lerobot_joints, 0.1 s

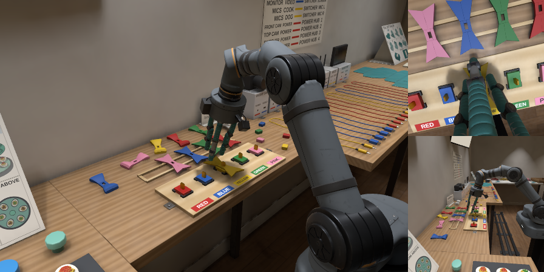R joints -83 107 35 68 -14 74 -77, 553 -14 924, 28 0 -96, 49 -86 14, 40. Torso joints 632. Base. Camera -52 613 1383, 65 -63 -43, -69 -72 0
{"j1.pos": -83.4, "j2.pos": 106.8, "j3.pos": 35.1, "j4.pos": 67.6, "j5.pos": -13.5, "j6.pos": 73.9, "j7.pos": -77.3, "grip.pos": 31, "t1.pos": 632.4, "forward.pos": 0.0, "left.pos": 0.0, "turn_left.pos": 0.0}

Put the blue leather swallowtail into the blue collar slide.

{"j1.pos": -72.7, "j2.pos": 94.3, "j3.pos": 40.3, "j4.pos": 58.5, "j5.pos": -15.7, "j6.pos": 78.4, "j7.pos": -76.4, "grip.pos": 29, "t1.pos": 632.4, "forward.pos": 0.0, "left.pos": 0.2, "turn_left.pos": 0.0}
